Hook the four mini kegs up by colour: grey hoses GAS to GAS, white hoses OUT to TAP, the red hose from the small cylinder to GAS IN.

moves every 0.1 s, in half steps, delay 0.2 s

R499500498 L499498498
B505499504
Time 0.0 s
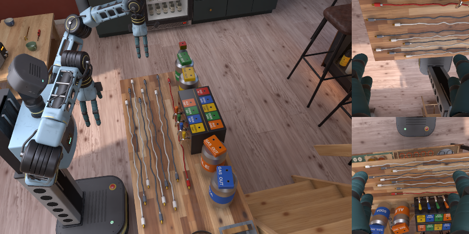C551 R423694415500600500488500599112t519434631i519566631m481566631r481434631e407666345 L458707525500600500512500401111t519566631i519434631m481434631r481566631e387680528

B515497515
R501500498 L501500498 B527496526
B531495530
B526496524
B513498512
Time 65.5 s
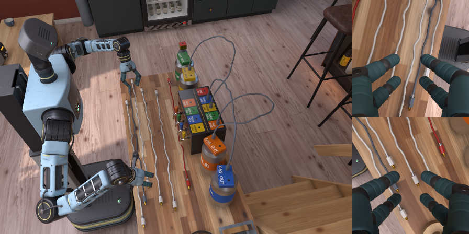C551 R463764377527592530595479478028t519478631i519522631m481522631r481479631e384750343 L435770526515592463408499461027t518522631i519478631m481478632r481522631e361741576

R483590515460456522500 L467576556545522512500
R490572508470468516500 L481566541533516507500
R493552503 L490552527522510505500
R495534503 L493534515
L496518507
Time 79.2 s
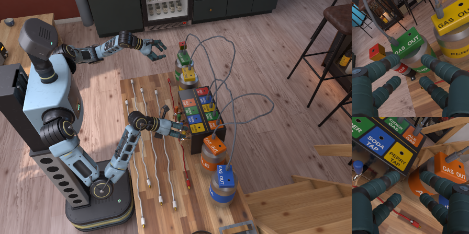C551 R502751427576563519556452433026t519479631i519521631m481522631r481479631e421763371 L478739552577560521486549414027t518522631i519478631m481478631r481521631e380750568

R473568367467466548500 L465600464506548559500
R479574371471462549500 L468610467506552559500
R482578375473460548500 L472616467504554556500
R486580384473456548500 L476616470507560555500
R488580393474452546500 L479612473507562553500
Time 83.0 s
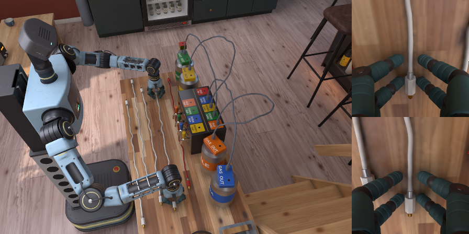C551 R492803374500600501599500515018t519483631i519517631m481517631r481483631e418751353 L467803537500600499401500485018t518517631i519483631m481484630r481517630e393753559

Rt500504500i500495500m500496500r500504500 Lt500495500i500504500m500504500r500496500
Ri500498500m500501500r500500501 Lt500498499i500501499m500501499r500499499
Rt500508497i500487495m500486495r500514495 Lt500487493i500520490m500521490r500479490
Rt500518490i500472483m500470483r500530483 Lt500476486i500535477m500536477r500463477
Rt500526483i500462470m500459470r500542469 Lt500474484i500537471m500541470r500458470
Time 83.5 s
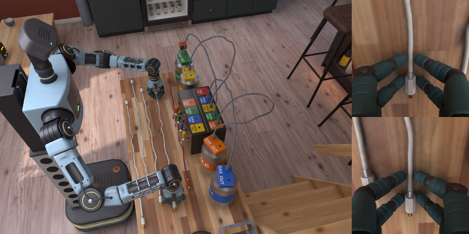C551 R492803374500600501599500515009t519487631i519512631m481515631r481484631e419751353 L467803537500600499401500485008t518512631i519488631m481485631r481516631e393753559

Rt500522487i500468477m500463476r500538475 Lt500474483i500537470m500541469r500458469
R498494500t500524485i500465473m500461471r500540471 L498496502
R498482500t500525484i500464471m500460470r500541470 L498486502t500475484i500537471m500540470r500459470
R498466500 L500470502
R498450500 L498452500
R496452499 L498452502
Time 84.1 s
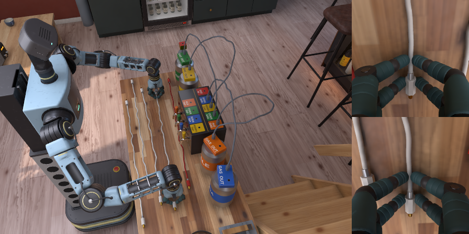C551 R493803374500600501599500515001t519490629i519508629m481512630r481487630e418750353 L467803537500600499401500485001t518509629i519491629m481488630r481513630e393753559

L498466502
R498484502i500464472 L498484502
hold
hold
hold
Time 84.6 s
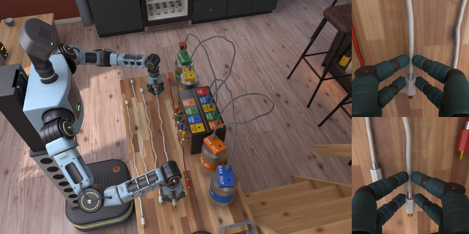C551 R492796374500600501599500515001t519490629i519508629m481512630r481487630e419748352 L467796537500600499401500485002t518509629i519491629m481488630r481513630e394751560

hold
hold
R498488500 L498488502
R498474500502502498500 L496474499500498498500
R498446502507506497500 L495446497495494493500e499484514
R496422507512510492500 L493422494490488488500
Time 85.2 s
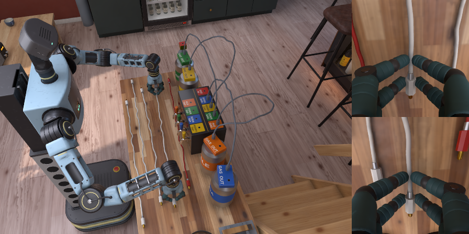C551 R492795374500600501599500515001t519490629i519508629m481512630r481487630e419748352 L467795537500600499401500485002t518509629i519491629m481488630r481513630e394751560

R495398513523518487500 L493394494483476476500
R497384524533528480500e480470467 L491374494477468466500
R497378532542534476500e473472466 L489364494472460459500
R498376540547538473500e471486475 L489358494471456455500
R500378547551540470500 L490360498469456454500
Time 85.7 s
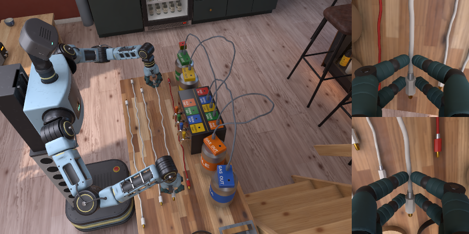C551 R493777376509599514599490503001t519490629i519508629m481512630r481487630e417745348 L466777535515598490405512471002t518509629i519491629m481488630r481513630e391748565

R503380552553542470500 L490362500467456454500
R504388556554544469500 L491370504467454454500
R506400559554544469500 L493382505467454454500
R512422560554544467500 L501406506469454454500
R522440562552544466500t500525485 L515432507470456457500
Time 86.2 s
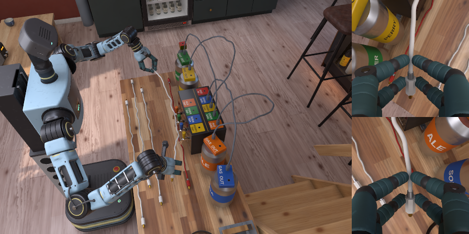C551 R494753387537584540592475469001t519490629i519508629m481512630r481487630e412746346 L465749535550585481426530439002t518509629i519491629m481488630r481513630e382747570

R534458569552544466500 L538454506471456455500
R547470576554544467500m500460471 L562468505469454453500
R557476588555544465500r500540471 L582476499468450450500
R559482598555544463500 L595482494468448448500
R557486608553542462500t500524485i500465473 L604488483469448446500
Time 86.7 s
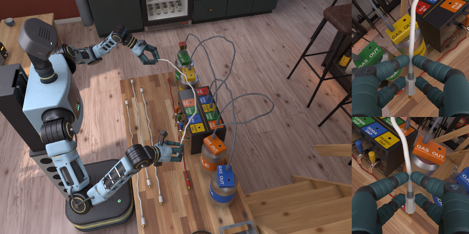C551 R501742401567555549570474433001t519491629i519508629m481513630r481487630e408759355 L473736536578561486460532414002t518509629i519491629m481488630r481513630e377752568

R549490615551542462500m500461471 L604490473469448444500
R536494618549538463500 L599494460469448442500
R522498619544534466500 L589496449471450443500
R507506618535526471500m500460471 L581496436476454448500
R501512613527520477500 L574496430481462453500
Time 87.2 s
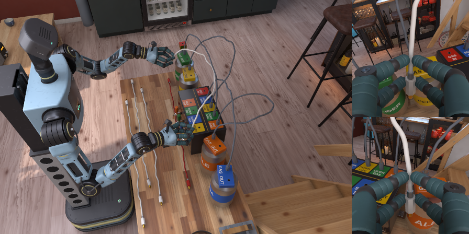C551 R513739422590519539542489410001t519491629i519508629m481513630r481487630e406773379 L494733533596527509504517402001t518509629i519491629m481488630r481513630e384765551

R506518589518512483500 L570500441487472465500
R520520561 L564508460493482476500
R537524539 L561518484i500536472r500460471e532492458
R548526527 L555528500499496494500m500539471e526488483
R543524519500500498500 L543526507
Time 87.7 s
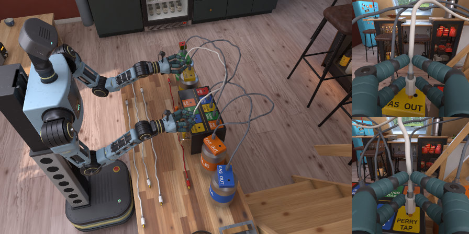C551 R516742440595502530530499405001t519491629i519508629m481512630r481487630e398778406 L509733523596504529529501404001t518509629i519492629m481488630r481513630e393771524

R530516513 L529520508
R515508507 L513510505
hold
R500500500 L500500500
hold
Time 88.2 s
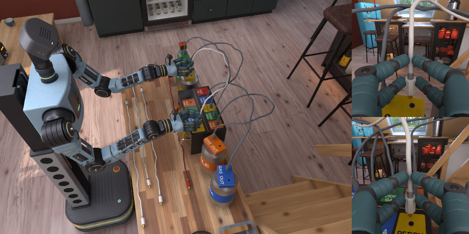C551 R523746444595501530530499405001t519491629i519508629m481512630r481487630e403777409 L517737525595502530530500405001t518509629i519491629m481488630r481513630e397770521

hold
hold
L498498500500500498500
hold
hold
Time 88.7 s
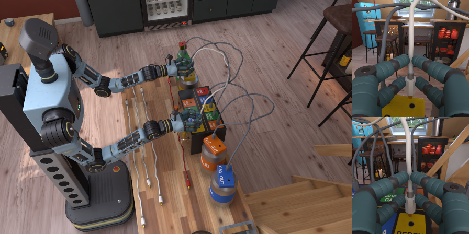C551 R523746444595501530530499405001t519491629i519508629m481512630r481487630e403777409 L517737525595502530530500405001t518509629i519491629m481488630r481513630e397769521

R496506499 L495506497
R495514497 L491512494
R495518497 L491518494
R497520497 L493520494
R500526500500500500500i500465472 L498528498
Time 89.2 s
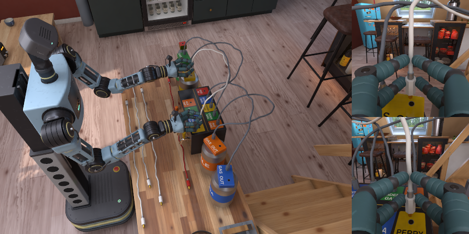C551 R523747443595501530530499405001t519491629i519508629m481512630r481487630e402777409 L517738524595502530530500405001t518509629i519491629m481488630r481513630e396770521

R502534500500500502500 L502534500500500502500
R506540501499500504500 L506540501
R510540502 L508544502497500503500r500460470
R514542503499500506500m500460470 L512544503497500505500e500502502
R514540503r500541470 L513546505i500537471m500540470
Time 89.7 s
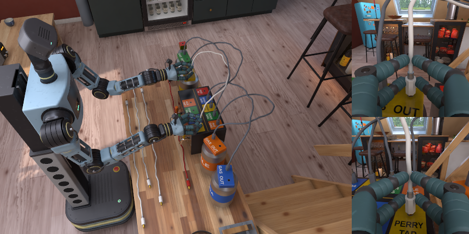C551 R523753443595501530530499405001t519491629i519508629m481513630r481487630e401777408 L516743524595501530530500405001t518509629i519491629m481488630r481513630e394771519

R516540503t500525485 L516544503498500508500
R514530503 L514534503
R509520504499500504500 L510524502499500504500
R503508503500500502500t500524485 L504512501500500502500
R500498502500500500500m500460471r500540471 L498502500
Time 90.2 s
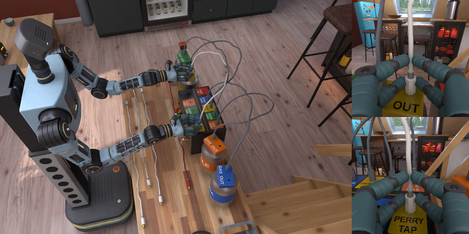C551 R523754443595501530530499405001t519491629i519508629m481513630r481487630e402777408 L516745524595502530530500405001t518509629i519491629m481488630r481513630e395771519

R496492501 L496494499502500500500
R496490501 L494494499
hold
R496492499500500498500
hold
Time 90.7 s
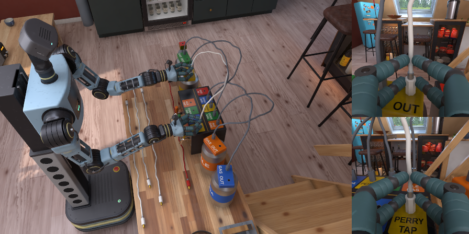C551 R523754443595502530530499405001t519491629i519508629m481513630r481487630e400778408 L516745524595502530530500405001t518509629i519491629m481488630r481513630e394772520

hold
hold
Rt500521488i500468477m500463475r500537475 Lt500478486i500533475m500537474r500463474
R494492501t500509495i500484490m500479489r500522489 Lt500490495i500518490m500521489r500478489
Rt500494501i500505500m500500499r500500499 Lt500506501i500496500m500500499r500499499
Rt500488502i500514502m500509501r500492501 Lt500512502i500487502m500491501r500508501
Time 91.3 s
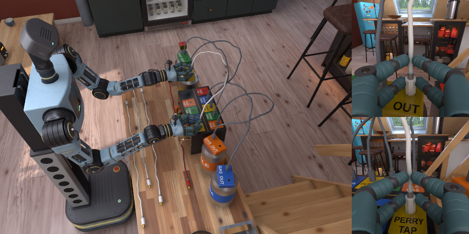C551 R523754443595501530530499405001t519491629i519508629m481513630r481487630e400778408 L516745524595502530530500405002t518509629i519491629m481487630r481513630e393772520

Rt500486503i500516503m500509501r500491501 Lt501514502i500485502m500491501r500509501
Rt500492502i500511502m500509501r500492501 L496498501t501508501i500489502m500492501r500508501
Ri500504500m500503500r500497500 Li500496501m500497501r500503501
hold
R495500497t500501500m500499500 L494498499t500499500r500499500
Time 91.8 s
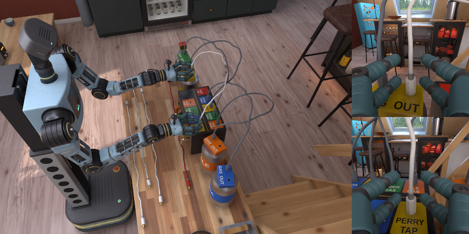C551 R522753443595501530530499405028t519478631i519522631m481522631r481478631e400778408 L516744523595501530530500405028t519522631i519478631m481478631r481522631e393772520

R485494495 L483492494
R464488488498498502500 L464486488502502502500
R441482481491496502500i500500501 L440480483505506505500e467512520
R426480472482488508500 L422480483513512515500e457512550
R420482464466480515500 L409486487525524526500e453504588
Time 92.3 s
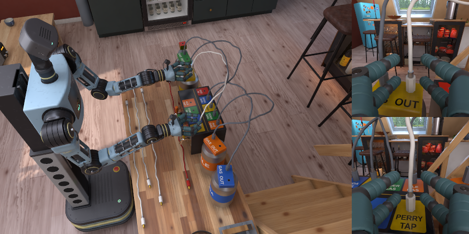C551 R520752442595501531531499405027t519479631i519522631m481522631r481478631e398778407 L513743522596502529529501404027t519521631i519478631m481478631r481522631e392772520

R423486457452470524500 L407494496537534539500e458486620
R428490452442464531500 L407500503545540548500e466466640
R436492445437460536500 L410502511549544556500
R439492440435460537500 L409504515551544560500
R442492435435460537500 L409506522550544562500
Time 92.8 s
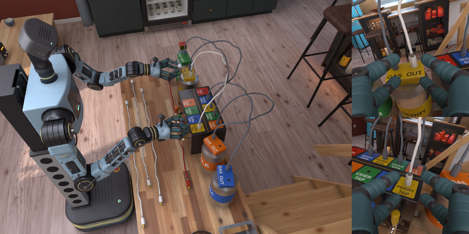C551 R504749434587524542547479414027t519479631i519522631m481522631r481478631e396778387 L495741521597519514509525404027t519521631i519478631m481478631r481522631e383772537

R445492431435460537500 L411508524548544563500
R448498428437460538500 L415514527545542565500
R449508424441462538500 L416524527542540564500
R449526415445462539500 L418542531538538563500
R451544406447464540500 L417562535534536562500
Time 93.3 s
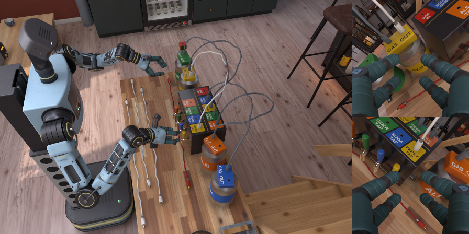C551 R493750422564563544575463445027t519479631i519522631m481522631r481478631e409765363 L478744525583556499465550421027t519521631i519478631m481478631r481522631e381759560

R452562398451462539500 L418580540529536564500
R454578392453464537500 L417596542527536563500
R455590392455464537500 L421606543523536564500
R459598395455462537500e476446448 L426612541519536563500
R466600403458462536500e488436450 L434612539515536563500
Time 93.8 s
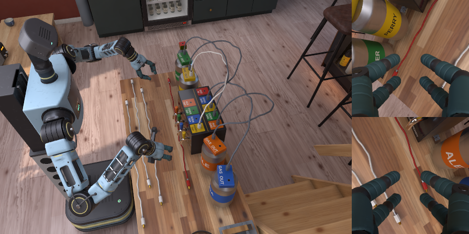C551 R483762402535589529593471479027t519479631i519522631m481522631r481478631e410753351 L461759532551586497427542446027t519521631i519478631m481478631r481522631e377750569

R471600414460460536500 L441610535513538562500
R481592428465464531500 L453600529509536555500
R489582448470470526500 L464588523505532546500
R495566464480480518500 L474570517504522531500
R496550479488488510500 L481550510502512519500
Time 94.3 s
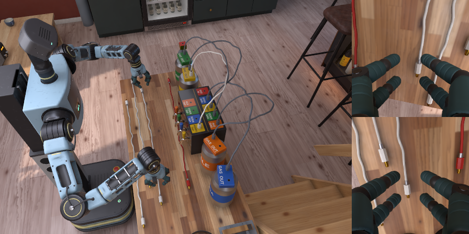C551 R477782384506599508599493511027t519479631i519522631m481522631r481478631e408743343 L448782539511599498405510471027t519521631i519478631m481478631r481522631e375748571

R496532489 L489532506
L493516503
hold
R498500500
hold
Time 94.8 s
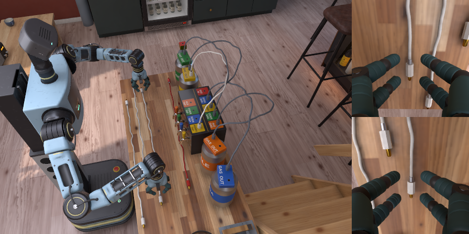C551 R476791380500600501598500518027t519479631i519522631m481522631r481478631e409743343 L445791541500600499402500478027t519521631i519478631m481478631r481522631e375749570

hold
R500514500500502500500t500504499i500494498m500495499r500505499 L499514504t500497499i500506498m500507498r500494498
R500532498500504500500t500515494i500478491m500479492r500520492 L499532506t500485495i500524491m500524491r500477491
R500550500t500505499i500492498m500492498r500507499 L499550506t500495499i500509498m500509498r500492498
R500558500t500514495i500479491m500479491r500520492 L500558502t500485494i500523489m500523489r500477489
R498554500t500494503i500509504m500508504r500493504 L498554502t500506503i500490504m500490504r500509504
